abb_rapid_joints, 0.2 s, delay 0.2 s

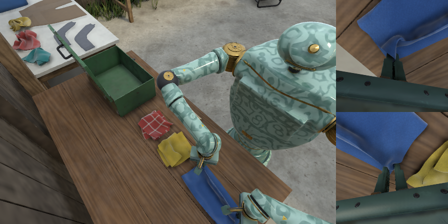R joints 101 19 -106 107 -122 89 24, 430 -38 35, 0 0 -100, 63 -78 0, 13. L joints 95 47 -99 113 109 -95 45, 458 203 33, -1 0 -100, -77 -63 0, 2. Torso joints 255. Base. Camera 729 122 863, -36 -47 -81, -78 62 -2
T_ROB_R: MoveAbsJ [100.6,18.6,-105.9,106.5,-121.6,89.1,23.5], vmax, fine, tool0;
T_ROB_R: g_MoveTo 12.8;
T_ROB_L: MoveAbsJ [94.6,47.0,-99.1,112.7,109.1,-94.9,44.9], vmax, fine, tool0;
T_ROB_L: g_MoveTo 2.0;
Set_torso [255.3];
Set_base [0.0,0.0,0.0];

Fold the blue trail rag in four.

T_ROB_R: MoveAbsJ [99.4,18.4,-106.6,106.1,-122.6,88.2,24.3], vmax, fine, tool0;
T_ROB_R: g_MoveTo 6.6;
T_ROB_L: MoveAbsJ [93.3,46.8,-99.5,112.7,107.1,-94.3,44.7], vmax, fine, tool0;
T_ROB_L: g_MoveTo 0.2;
Set_base [0.0,0.2,0.0];
